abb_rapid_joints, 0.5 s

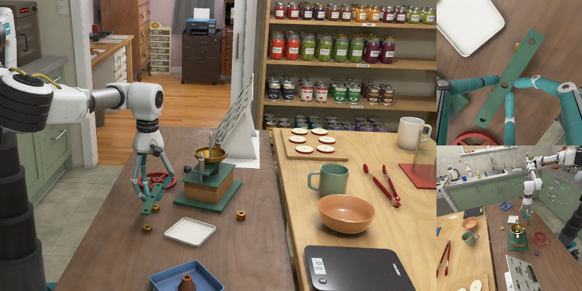R joints 75 56 -95 122 73 -81 -102, 477 -218 78, 0 0 -100, -99 17 0, 22, tips 0 -24 199, 11 8 198, -12 8 197. Torso joints 476. Base. Camera 564 -1395 700, 8 93 -37, 100 -8 3
MoveAbsJ [75.1,55.6,-94.7,122.4,73.2,-80.5,-101.8], vmax, fine, tool0;
g_MoveTo 21.7;
Set_thumb [0.0,-23.5,199.0];
Set_index [11.5,8.2,197.7];
Set_middle [-11.6,7.9,197.5];
Set_torso [475.5];
Set_base [0.0,0.0,0.0];

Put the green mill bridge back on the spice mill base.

MoveAbsJ [87.1,48.5,-86.5,117.9,88.4,-92.3,-94.6], vmax, fine, tool0;
g_MoveTo 6.8;
Set_thumb [0.0,-8.2,194.3];
Set_index [10.4,-3.8,194.6];
Set_middle [-10.4,-3.0,195.3];
Set_base [0.1,0.0,0.0];
